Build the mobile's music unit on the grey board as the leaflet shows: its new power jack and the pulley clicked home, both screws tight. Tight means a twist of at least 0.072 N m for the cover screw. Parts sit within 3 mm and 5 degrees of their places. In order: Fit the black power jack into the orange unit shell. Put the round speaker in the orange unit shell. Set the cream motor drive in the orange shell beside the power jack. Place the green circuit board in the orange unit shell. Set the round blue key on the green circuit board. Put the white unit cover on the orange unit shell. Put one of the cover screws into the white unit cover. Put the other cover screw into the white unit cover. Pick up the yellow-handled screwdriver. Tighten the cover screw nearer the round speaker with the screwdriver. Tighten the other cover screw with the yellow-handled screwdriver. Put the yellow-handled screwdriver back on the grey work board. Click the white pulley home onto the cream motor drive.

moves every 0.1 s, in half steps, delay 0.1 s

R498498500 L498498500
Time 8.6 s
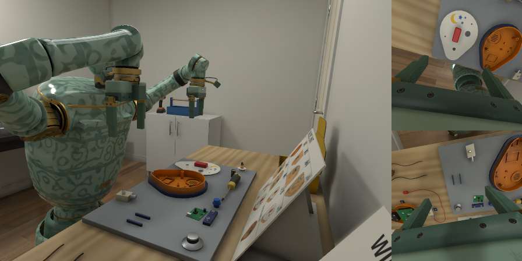C511 R456531405500600500534500594110e409499354 L501532507500600500465500406110e479489575

R498494500 L498494500e484474498
R496484500e492482503 L496484500e471452497
R494470503500500498500e487464508 L494468503500500498500e474448499
R494456503e483452510 L494456503e484452498
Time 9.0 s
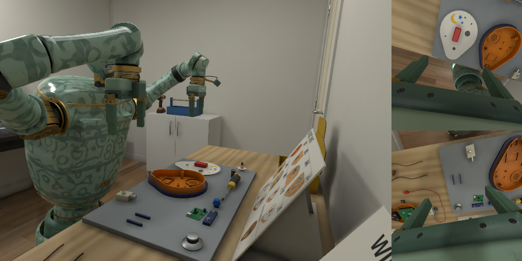C511 R456528405500600500534500594110e409498354 L501530507500600500465500406110e476484574

R496448502e483444512 L498448502e488454497
R498444500e486442514 L500444500e487452495
R500448500e487446512 L498450500e488454497
R500452500e487448512 L498452500e488454497
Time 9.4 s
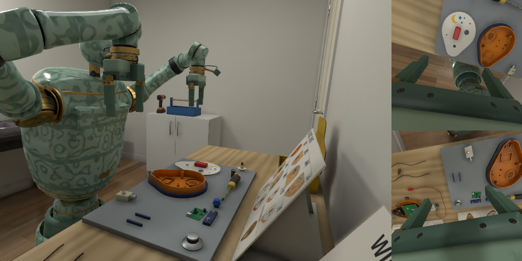C511 R455517405501600500534499594110e405486357 L501519507500600500465500406110e473474574

R500460500e489454509 L498458500e490458499
R498458500e489452509 L500458500e492458497
R498456500e489450509 L500458500e492458497
R498454500e489450511 L500456500e490456497
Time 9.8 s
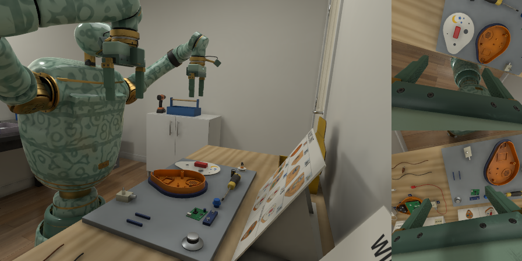C511 R455508405501600500534499594110e402476359 L501509507500600500465500406110e471464573

R500458500e491454509 L500458500e492460497
R502460500e491454509 L500460500e492462499
R502462500e491454509 L500460500e494462497
R500462500e493454509 L500462500e494462497
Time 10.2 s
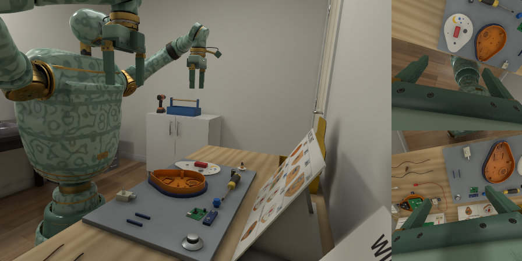C511 R455499405501600500534499594110e400465361 L501501507500600500465500406110e469455572

R500466500e493458507 L500466500e496464496
R502476498500500500500e495464505 L502476500e498470498
Re496480502
L502498500500500500500
